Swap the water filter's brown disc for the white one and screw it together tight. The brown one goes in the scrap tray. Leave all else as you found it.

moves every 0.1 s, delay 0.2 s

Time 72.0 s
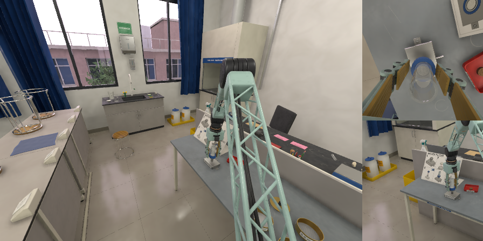C525 R572680473500600500600500509070e561511391

R500500500500459500500
R500500500500458500500
R500500500500458500500
R500500500500458500500
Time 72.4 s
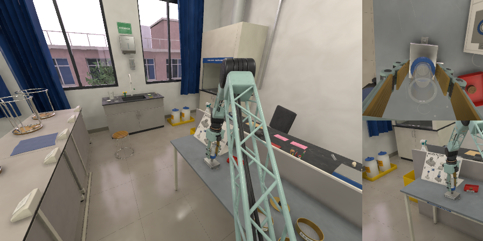C525 R572680473500600500587500549070e562511391

R500500500500459500500
R500500500500459500500
R500500500500458500500
R500500500500458500500
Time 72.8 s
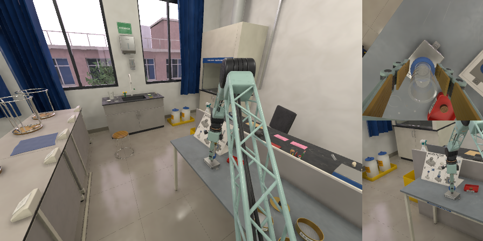C525 R572680473500600500535500594070e561511391

R500500500500458500500
R500500500500459500500
R500500500500459500500
R500500500500458500500
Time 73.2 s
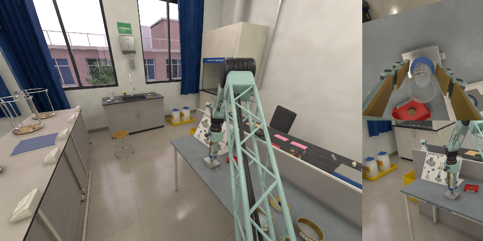C525 R572680473500600500474500597070e561511391

R500500500499458500500
R500500500499458500500
R500500500500458500500
R500500500500459500500
